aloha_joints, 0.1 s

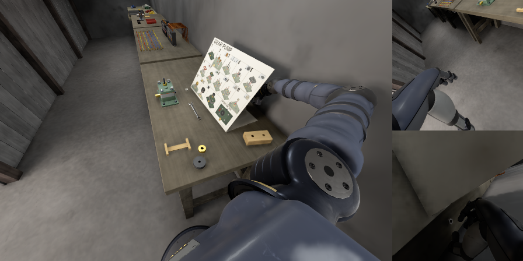R joints 106 95 -129 65 108 -26 -47, 403 -782 896, 2 -39 -92, 100 2 1, 13, tips 18 28 107, 18 67 108, 6 44 74, -10 40 66, -22 39 60. L joints 80 101 -66 121 105 -65 -10, 400 398 1094, 0 0 -100, -87 50 0, 96, tips 15 12 123, 21 -106 124, 4 -106 125, -13 -107 122, -28 -104 102. Torso joints 708. Base. Head -42 48. Camera 109 -53 1418, 50 -45 -74, -67 -74 0
[1.402, 1.768, -1.156, 2.105, 1.837, -1.127, -0.174, 1.00, 0.015, 0.012, 0.123, 0.021, -0.106, 0.124, 0.004, -0.106, 0.125, -0.013, -0.107, 0.122, -0.028, -0.104, 0.102, 1.845, 1.666, -2.249, 1.138, 1.885, -0.447, -0.820, 0.13, 0.018, 0.028, 0.107, 0.018, 0.067, 0.108, 0.006, 0.044, 0.074, -0.010, 0.040, 0.066, -0.022, 0.039, 0.060, 0.708, 0.000, 0.000, 0.000, -0.732, 0.838]

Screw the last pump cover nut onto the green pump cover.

[1.402, 1.770, -1.156, 2.106, 1.837, -1.127, -0.174, 1.00, 0.015, 0.012, 0.123, 0.021, -0.106, 0.124, 0.004, -0.106, 0.125, -0.013, -0.107, 0.122, -0.028, -0.104, 0.102, 1.815, 1.555, -2.368, 1.026, 2.234, -0.368, -1.103, 0.13, 0.018, 0.028, 0.106, 0.017, 0.067, 0.108, 0.006, 0.044, 0.074, -0.010, 0.040, 0.066, -0.021, 0.039, 0.059, 0.708, 0.000, 0.000, 0.000, -0.731, 0.838]
